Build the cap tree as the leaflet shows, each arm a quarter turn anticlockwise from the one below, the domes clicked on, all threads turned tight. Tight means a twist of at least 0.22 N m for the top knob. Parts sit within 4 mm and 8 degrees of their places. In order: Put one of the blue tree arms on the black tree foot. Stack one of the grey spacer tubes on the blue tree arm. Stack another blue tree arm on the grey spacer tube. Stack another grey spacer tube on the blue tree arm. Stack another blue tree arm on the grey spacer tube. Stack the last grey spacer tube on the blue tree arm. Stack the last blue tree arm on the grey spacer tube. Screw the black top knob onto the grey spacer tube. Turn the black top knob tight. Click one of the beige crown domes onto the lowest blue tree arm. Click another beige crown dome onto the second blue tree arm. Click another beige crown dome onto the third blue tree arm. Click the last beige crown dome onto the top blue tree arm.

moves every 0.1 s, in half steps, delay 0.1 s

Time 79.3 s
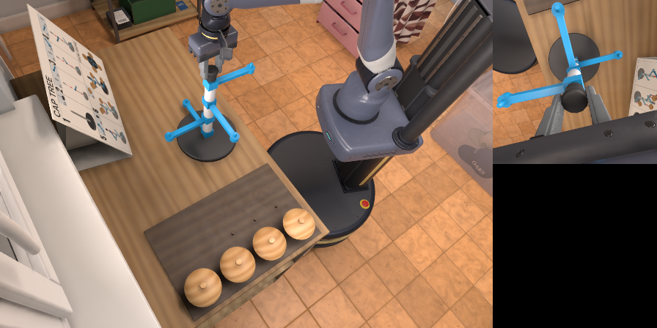C561 R504681413499600499414499448034e586607429

R502504499500616500500
R502504499500616500500
R502504499500616500500
R502504499500614500500
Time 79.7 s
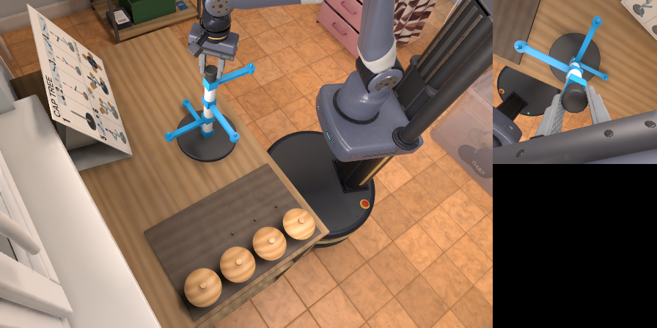C561 R504681413499600500405499531034e586607429

R502504499500602500500
R502504499500582500500
R502504499500550500500
hold
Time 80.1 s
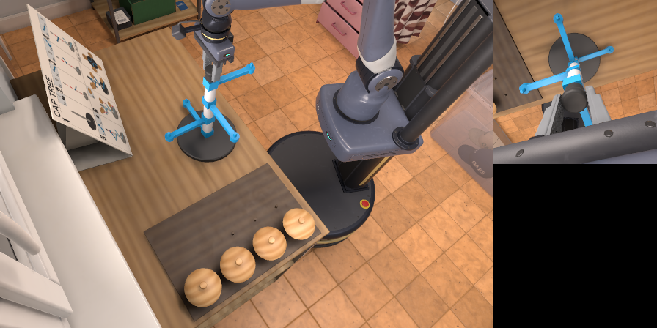C561 R504681413499600501451499587034e586607429

hold
hold
R502504499500502500512
hold
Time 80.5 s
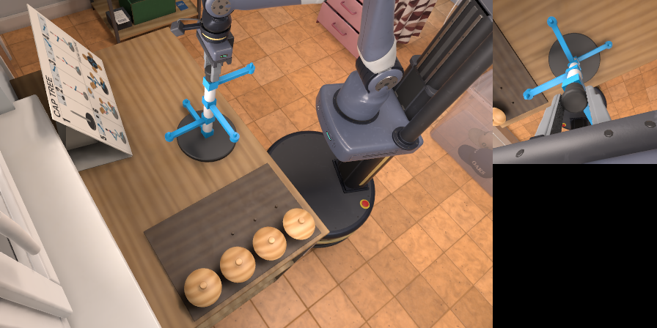C561 R504681413499600501458499591034e586607429

R501502502
hold
R501498502500482500500
R503498501500450500500
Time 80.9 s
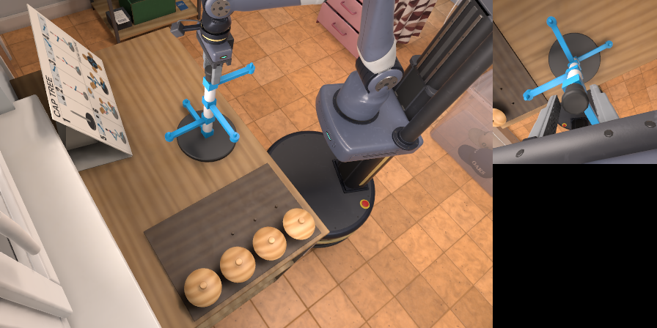C561 R504682412499600501459499591046e586607429

R503500501498420501500
R501500502498398501500
R501498502500388500500
R500498500500388500500
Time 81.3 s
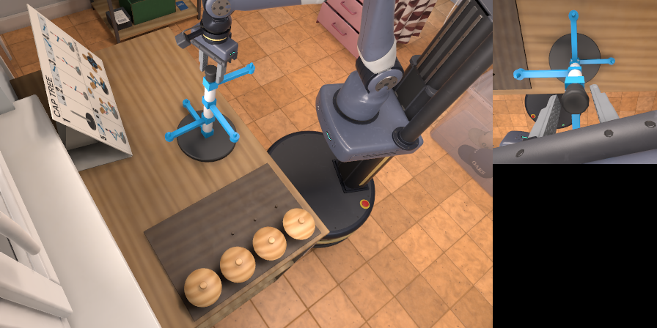C561 R504682412499600500417499556046e586607429

R502498499500386500500
R503500501500386500500
R501500502498386501500
R501498502498384501500
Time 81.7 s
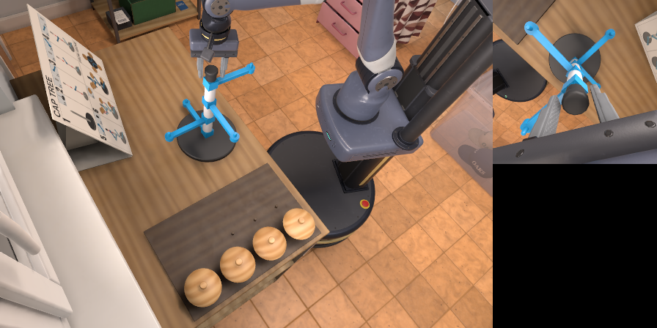C561 R504681412499600500403499475046e586607429

R501498502500384500500
R503498501500386500500
R503500501500386500500
R501498502500384500500
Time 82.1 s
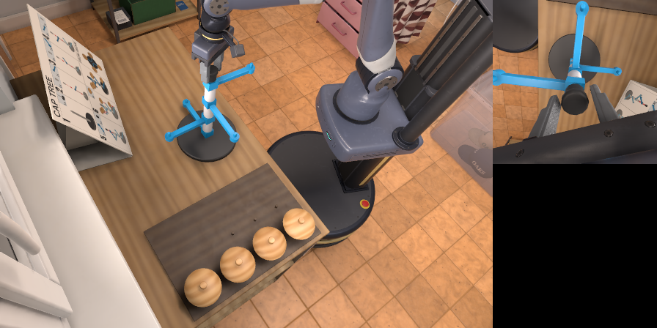C561 R504681412500600499466499406046e586608429

R501498502500386500500
R503500501500386500500
R503500501500386500500
R501500502498386501500
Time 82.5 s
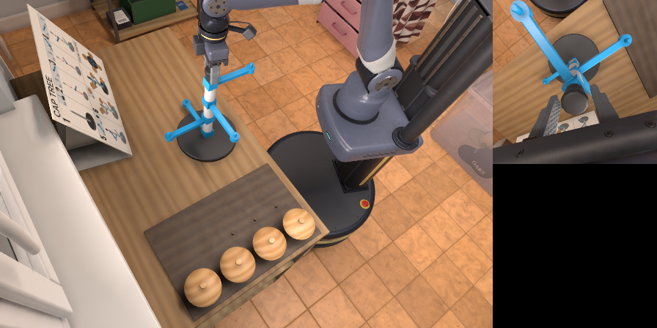C561 R504682412501600500550499413046e585608429

R501498502498388501500
R503498501500386500500
R503498501500386500500
R501498502500384500500
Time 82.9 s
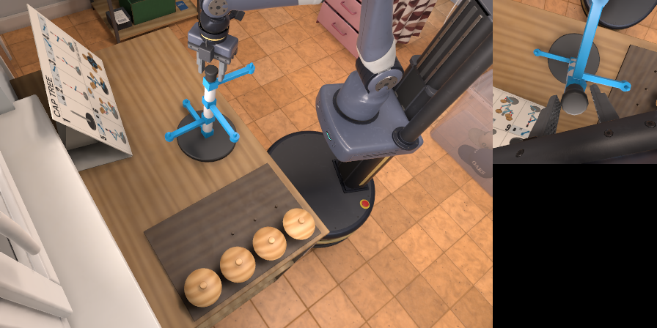C561 R504682412501600501598499480046e585608429

R501498502498384501500
R503500501498386501500
R501500502499386503500
R501498502501386502500
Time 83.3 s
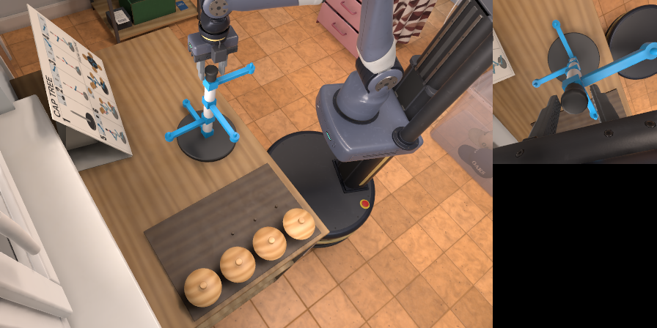C561 R504682412501600501585499553046e585608429

R501498502500394500500
R501498502500408500500
R501500502500434500476
R503500501500470500500
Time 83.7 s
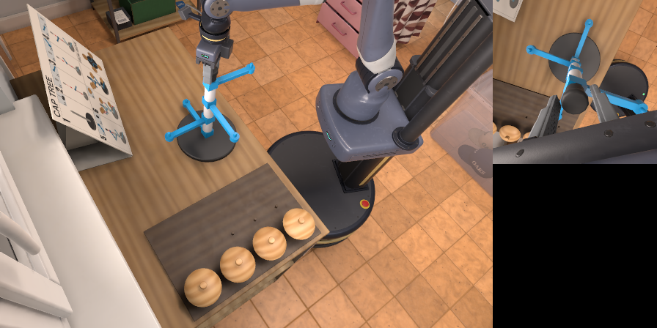C561 R504681412500600501523499597046e586608429

hold
hold
hold
hold
R503498501500518500500
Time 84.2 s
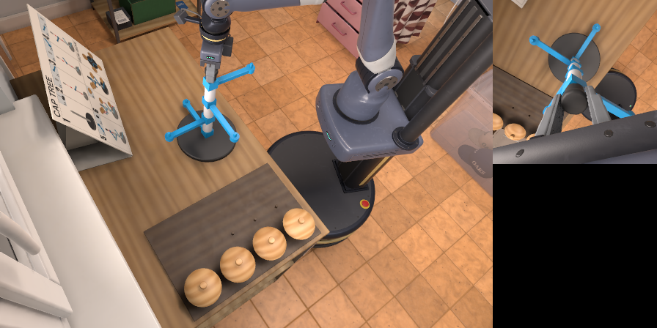C561 R504682412500600501509499600034e586607429

R503498501500550500500
R503498501500580500500
R503498501500600500500
R503498501500608500500
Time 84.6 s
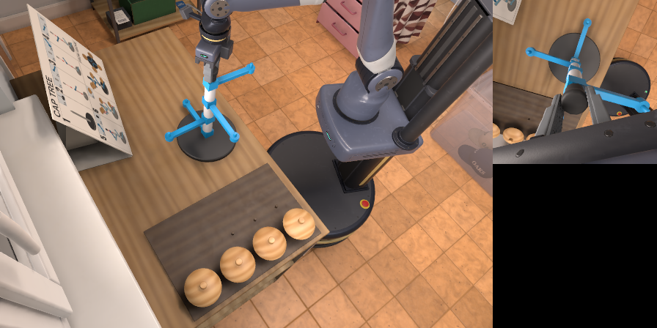C561 R504682412500600501551499586034e586608429

R503498501500614500500
R503498501500616500500
R503498501500616500500
R503498501500616500500
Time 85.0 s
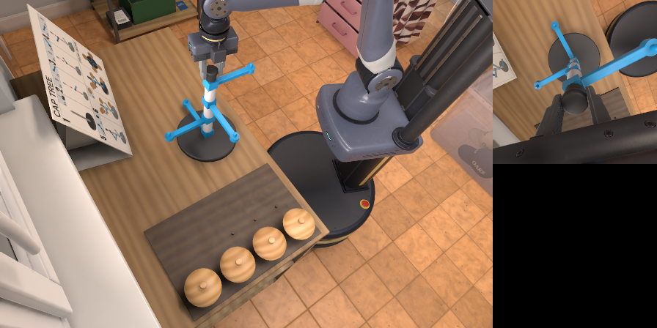C561 R504682412500600501596499530034e585608429

R503498501500616500500
R503498501500614500500
R503498501499614498500
R503498501499616498500
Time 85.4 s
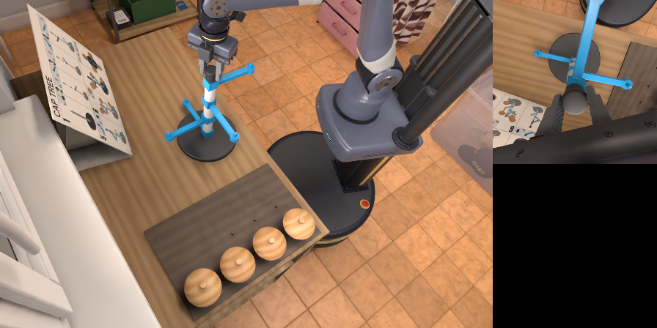C561 R504682412501600500578499437034e585608429

R503498501502612499500
R503498501499614498500
R503498501499616498500
R503498501499616498500
